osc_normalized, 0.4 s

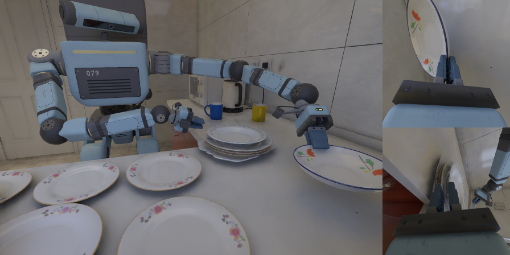R 430 378 901, 3 96 -29, 21 28 94, 14. L 797 598 922, 68 -26 -68, -64 25 -73, 6. Camera 1159 142 1130, -92 25 -31, 26 96 -1

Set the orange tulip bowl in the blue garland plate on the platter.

[0.215, -0.283, -0.087, -0.317, -0.122, -0.047, 0.71, -0.487, -0.071, 0.088, -0.002, -0.008, -0.146, 1.00]
